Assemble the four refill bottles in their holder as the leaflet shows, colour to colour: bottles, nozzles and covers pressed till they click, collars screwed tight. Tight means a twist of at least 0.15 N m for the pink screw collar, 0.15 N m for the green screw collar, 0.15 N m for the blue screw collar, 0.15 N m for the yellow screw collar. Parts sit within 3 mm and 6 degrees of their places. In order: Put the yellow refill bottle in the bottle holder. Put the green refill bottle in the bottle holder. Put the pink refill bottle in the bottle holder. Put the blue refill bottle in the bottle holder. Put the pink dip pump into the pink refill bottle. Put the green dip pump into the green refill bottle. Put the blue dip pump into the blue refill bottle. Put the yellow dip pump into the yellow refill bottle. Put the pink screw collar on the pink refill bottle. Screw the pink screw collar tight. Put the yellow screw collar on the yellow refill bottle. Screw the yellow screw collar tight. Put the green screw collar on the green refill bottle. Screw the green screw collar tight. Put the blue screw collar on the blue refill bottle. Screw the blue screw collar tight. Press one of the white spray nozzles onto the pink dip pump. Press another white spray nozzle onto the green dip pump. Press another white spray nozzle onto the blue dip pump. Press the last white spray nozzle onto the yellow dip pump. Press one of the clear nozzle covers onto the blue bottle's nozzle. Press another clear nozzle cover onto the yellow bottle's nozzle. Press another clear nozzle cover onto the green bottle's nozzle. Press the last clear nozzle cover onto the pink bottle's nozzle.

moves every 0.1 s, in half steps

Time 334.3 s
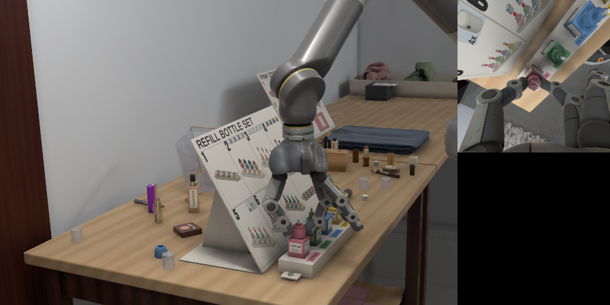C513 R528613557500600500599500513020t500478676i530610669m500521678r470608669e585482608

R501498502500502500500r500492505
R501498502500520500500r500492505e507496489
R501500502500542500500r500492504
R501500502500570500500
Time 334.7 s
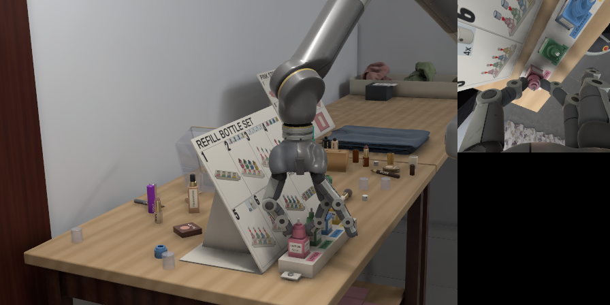C513 R528613557500600500599500490020t500478676i530604673m500521678r470599675e586481606

R501500502500596500500
R501500502500608500500i500504497r500497501
R501498502500612500500e522492464
R501500502500612500500
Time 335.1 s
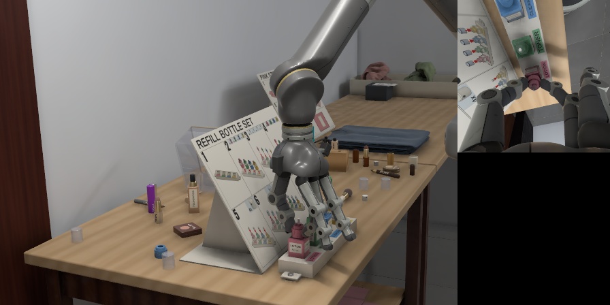C513 R528613557500600500560499420020t500478676i530602674m500521678r470595676e590480600

R503500500501610502500
R501498502501590502500
R500498500500564500500
R500498500500552500500
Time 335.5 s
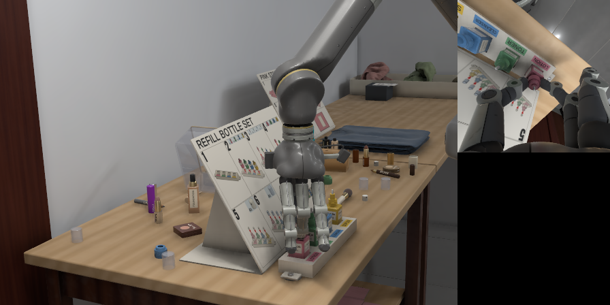C513 R528613557500600500506500400020t500478676i530601674m500521678r470595676e593480594

R501498502500550500500
R501498502500548500500
R500498500500548500500
R500498500500548500500
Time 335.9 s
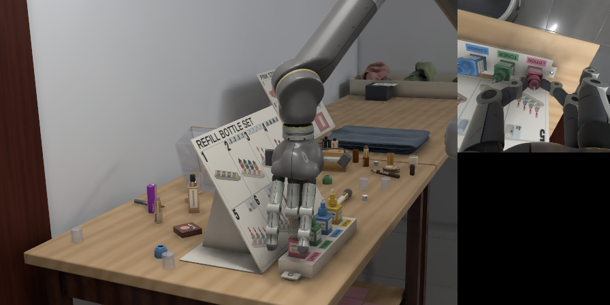C513 R528613557500600500464500407020t500478676i530601674m500521678r470595676e595480591

R500498500500550500500
R500498500500550500500e514502476
R500498500500548500500
R500498500502534499500
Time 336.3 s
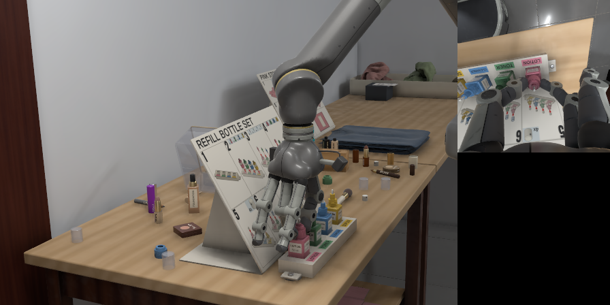C513 R528613557500600499434500425020t500478676i530601674m500521678r470595676e597480587

R501498502502518499500
R500498503501508502500
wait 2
R500500500500500500500
hold
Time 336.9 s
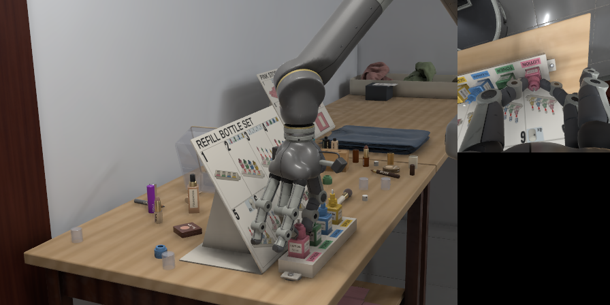C513 R528613556500600500430500429020t500478676i530601674m500521678r470595676e598480586

hold
hold
R500500500
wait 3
Rt500519492i500506497m500470486
Rt500508497i500502499m500488496
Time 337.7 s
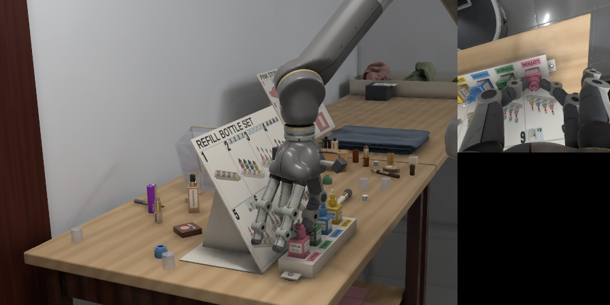C513 R528613556500600500430500429020t500478676i530604673m500521678r470595676e598480586

Rt500499500i500499500m500501500
Rt500498500m500502500
Rt500497500i500498501m500502500
Rt500496500m500503500
Rt500496500i500511493m500504500r500513493
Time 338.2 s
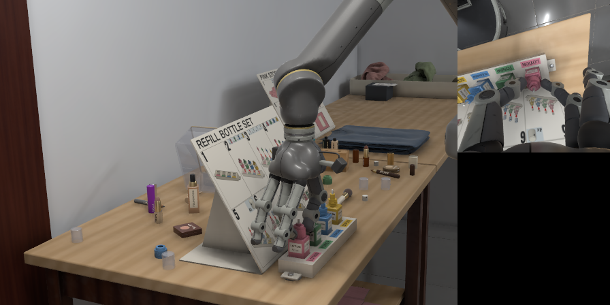C513 R528613556500600500430500429028t500473676i530602674m500525678r470595676e598480586

Ri500515490m500503500r500517491
Rr500517490
Ri500511492r500515489
Ri500508493r500513490
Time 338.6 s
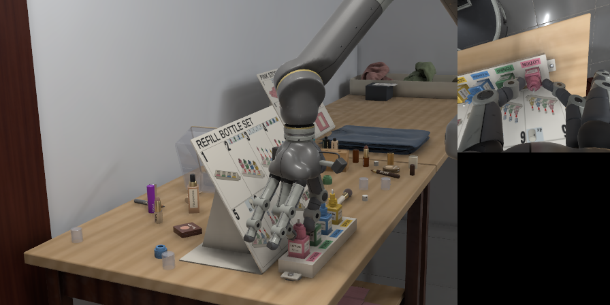C513 R528613556500600500430500429033t500471676i530618663m500527678r470616663e598480586

Ri500506495
Ri500505496r500506496
Ri500505496
Ri500504497
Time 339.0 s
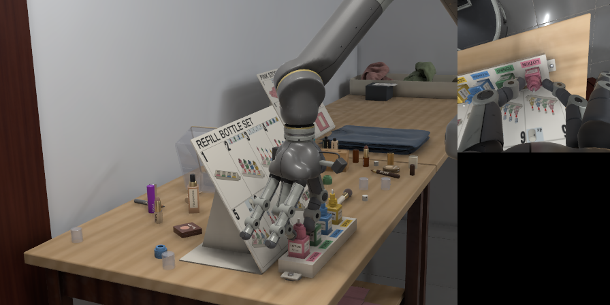C513 R528613556500600500430500429033t500471676i530622659m500527678r470625657e598480586

R501496502t500497500m500503500
R498476504t500495500m500505500r500502498
R497450505m500504500
R500422510500506500500
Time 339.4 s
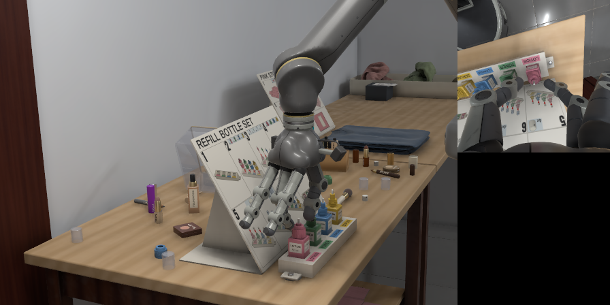C513 R528605557500600500429500429041t500467676i530624658m500531678r470623659e600477588

R504404517500510500500
R509402534500514500500
R516410551500518500500
R519422567500518500500
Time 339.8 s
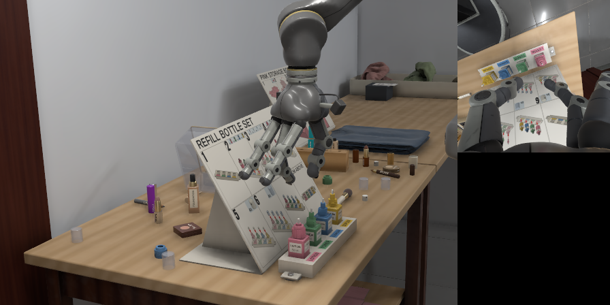C513 R531585566498600499422498438042t500466676i530624658m500531678r470623659e610467596

R521432579502518499500
R523442588500518497500
R521450592500518497500
R522456596502518499500
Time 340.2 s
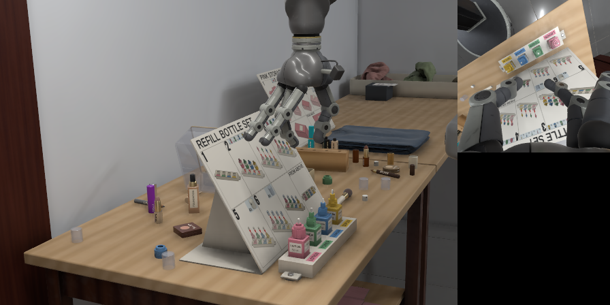C513 R535572585499600499414498449042t500466676i530624658m500531678r470623659e620459607

R520462597500516500500
R518468601500516500500
R517474603502518499500
R514478602502516499500
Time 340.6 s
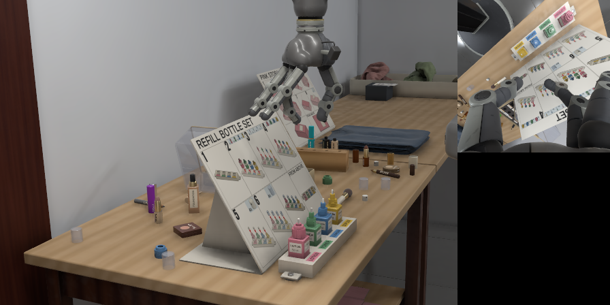C513 R539565608498600499408498461042t500466676i530624658m500531678r470623659e629454617

R514480602502516499500
R512482604502516499500
R511486605500516500500
R509490606500514500500
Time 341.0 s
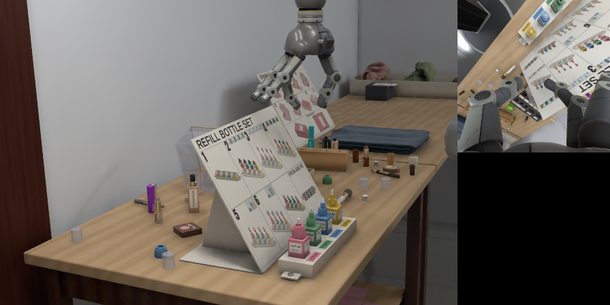C513 R542562631498600499404498473042t500466676i530624658m500531678r470623659e633453623

R508490607502514499500
R505494604503514500500e492502506
R504498606501514502500e485504504
R502500604500514500500
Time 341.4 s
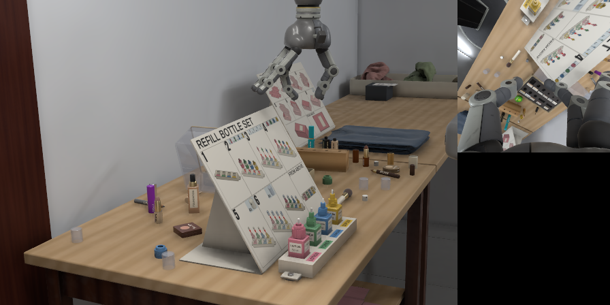C513 R543560652497600499402497482042t500466676i530624658m500531678r470623659e632453625

R503502608502516499500
R502504607501514502500
R501506605501514502500
R499510607501514502500
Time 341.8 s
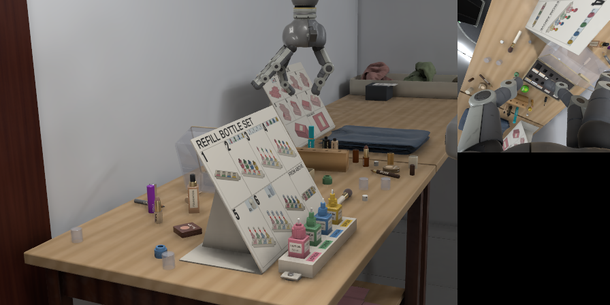C513 R544561679497600499400497494042t500466676i530624658m500531678r470623659e624455628

R497512606501512502500
R495514605503512500500
R497518603503514500500
R497522603501514502500
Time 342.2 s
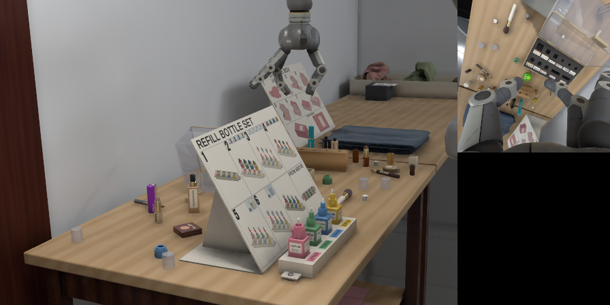C513 R543565702497600500400497505042t500466676i530624658m500531678r470623659e611461635

R495524605501512502500e442538543
R494526603501512502500
R491530600501512502500
R493534599501512502500
